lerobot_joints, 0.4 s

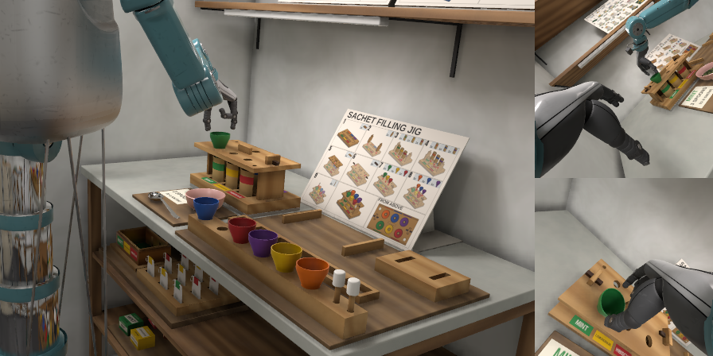R joints 27 19 -28 93 -5 -91 63, 513 -262 199, 1 1 -100, 77 -64 0, 43, tips 15 7 124, 15 86 125, 7 43 74. L joints 17 31 -28 97 81 -41 -50, 464 101 231, 27 -44 -86, -45 73 -51, 96, tips 15 12 123, 21 -106 124, 4 -106 125. Torso joints 523. Base. Camera -1029 -821 495, 93 25 -26, 28 -96 7
{"right_j1.pos": 26.7, "right_j2.pos": 19.0, "right_j3.pos": -27.7, "right_j4.pos": 93.3, "right_j5.pos": -5.1, "right_j6.pos": -90.9, "right_j7.pos": 63.1, "right_grip.pos": 45, "right_thumb_x.pos": 15.4, "right_thumb_y.pos": 6.9, "right_thumb_z.pos": 124.4, "right_index_x.pos": 15.2, "right_index_y.pos": 86.2, "right_index_z.pos": 125.4, "right_middle_x.pos": 6.6, "right_middle_y.pos": 43.3, "right_middle_z.pos": 74.3, "left_j1.pos": 17.0, "left_j2.pos": 31.5, "left_j3.pos": -28.1, "left_j4.pos": 97.3, "left_j5.pos": 80.9, "left_j6.pos": -41.4, "left_j7.pos": -50.1, "left_grip.pos": 100, "left_thumb_x.pos": 15.1, "left_thumb_y.pos": 12.0, "left_thumb_z.pos": 123.1, "left_index_x.pos": 21.2, "left_index_y.pos": -105.7, "left_index_z.pos": 124.2, "left_middle_x.pos": 4.1, "left_middle_y.pos": -106.2, "left_middle_z.pos": 125.3, "t1.pos": 523.4, "forward.pos": 0.0, "left.pos": 0.0, "turn_left.pos": 0.0}

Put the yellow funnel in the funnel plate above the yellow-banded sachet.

{"right_j1.pos": 21.4, "right_j2.pos": 7.4, "right_j3.pos": -13.2, "right_j4.pos": 94.8, "right_j5.pos": -17.2, "right_j6.pos": -88.8, "right_j7.pos": 49.1, "right_grip.pos": 47, "right_thumb_x.pos": 15.4, "right_thumb_y.pos": 4.9, "right_thumb_z.pos": 124.4, "right_index_x.pos": 15.2, "right_index_y.pos": 89.2, "right_index_z.pos": 125.4, "right_middle_x.pos": 6.6, "right_middle_y.pos": 43.4, "right_middle_z.pos": 74.4, "left_j1.pos": 17.1, "left_j2.pos": 31.5, "left_j3.pos": -28.1, "left_j4.pos": 97.4, "left_j5.pos": 80.8, "left_j6.pos": -41.4, "left_j7.pos": -49.9, "left_grip.pos": 100, "left_thumb_x.pos": 15.1, "left_thumb_y.pos": 12.0, "left_thumb_z.pos": 123.1, "left_index_x.pos": 21.2, "left_index_y.pos": -105.7, "left_index_z.pos": 124.2, "left_middle_x.pos": 4.1, "left_middle_y.pos": -106.2, "left_middle_z.pos": 125.3, "t1.pos": 523.1, "forward.pos": 0.0, "left.pos": 0.0, "turn_left.pos": 0.0}
